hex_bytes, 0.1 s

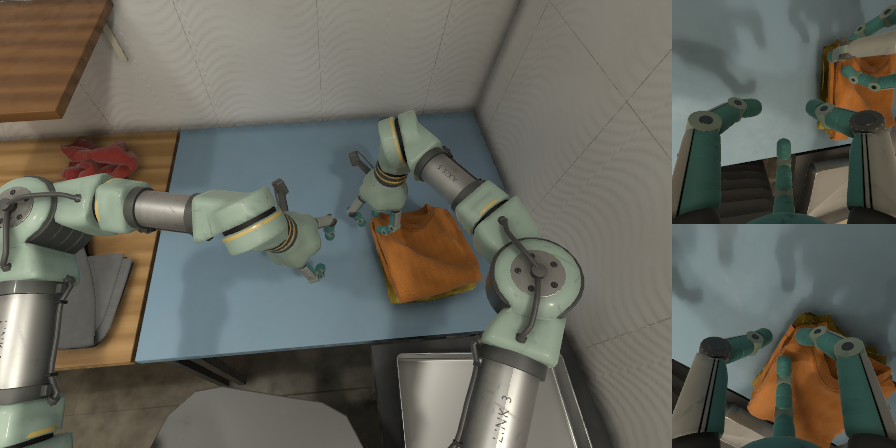R 77 647 401, -12 99 -2, 98 12 18, 30, tips 0 -23 147, 20 12 147, -20 12 147. L -41 589 302, 29 91 29, 69 -41 59, 54, tips 0 35 146, 31 -18 147, -30 -18 147. Base. Camera 729, 0 86 52, 100 0 0

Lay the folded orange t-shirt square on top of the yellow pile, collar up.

7F97F67B17C1807802C878008008008008008008008008008008008008008008009EA800800800800800800800800800800800800
